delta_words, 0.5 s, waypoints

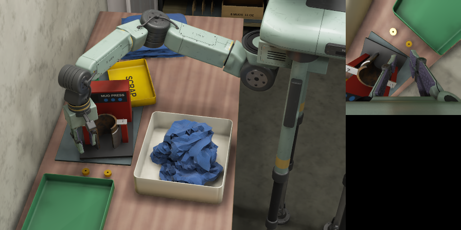R -289 1239 1216, 0 100 0, -86 -1 -50, 31. Base. Camera 1354, -1 68 73, 100 2 0

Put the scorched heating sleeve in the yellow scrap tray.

R right 30 up 40 away 90 ccw 36 close 3 B500500500
